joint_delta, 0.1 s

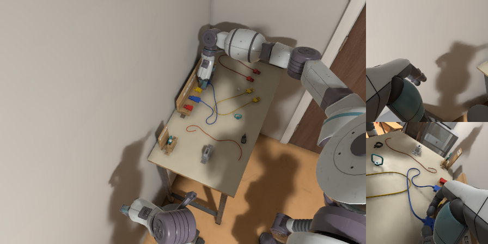R joints 67 55 -47 60 101 -85 -93, 693 -544 814, -4 -7 -100, 5 100 -7, 14, tips 25 32 133, 27 79 135, 9 55 78. L joints 64 56 -26 139 54 -104 54, 551 241 1130, 0 0 -100, -100 0 0, 119, tips 21 14 152, 30 -130 154, 6 -130 154. Torso joints 495. Base. Camera 314 372 2130, 26 -43 -87, -90 -44 -5

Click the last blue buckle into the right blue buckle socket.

R479513513516518513494503t499499500i499504500m500499505 L500500500500500499500500 B500500500
